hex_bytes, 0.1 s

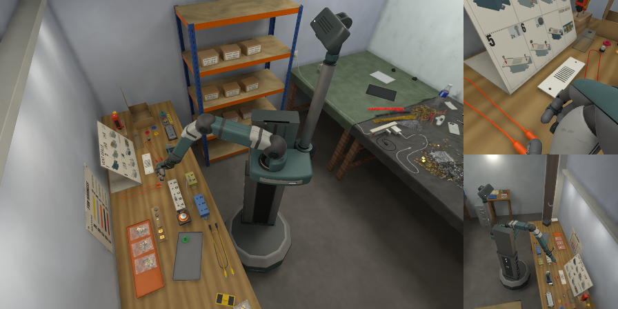R -464 1230 899, -29 85 -43, -59 19 78, 15, tips 18 26 106, 17 68 107, 6 43 74. Base. Camera 1311, 0 75 67, 100 0 0

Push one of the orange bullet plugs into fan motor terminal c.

79C8548457FB832856D74800800800800800800800800800800800800
